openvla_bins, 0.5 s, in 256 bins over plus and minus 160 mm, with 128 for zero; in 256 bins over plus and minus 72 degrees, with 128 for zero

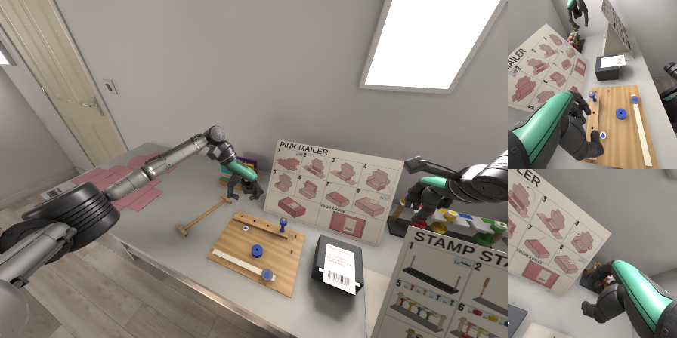R 418 110 450, 1 82 58, 47 -51 72, 34, tips 15 22 124, 24 71 125, 6 71 125, -10 41 66, -21 39 59. L -32 102 559, -8 95 29, -99 -6 -9, 19, tips 16 -23 107, 17 -70 107, 6 -44 74, -10 -40 66, -21 -39 59. Base. Head 9 31. Camera 572, -1 -81 -58

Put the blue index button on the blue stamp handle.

128 128 128 128 128 128 90 128 128 128 128 128 128 128 128 128 128 128 128 128 128 128 130 165 156 145 158 137 51 128 128 128 128 128 128 128 128 128 128 128 128 128 128 128 128 128 128 128 128
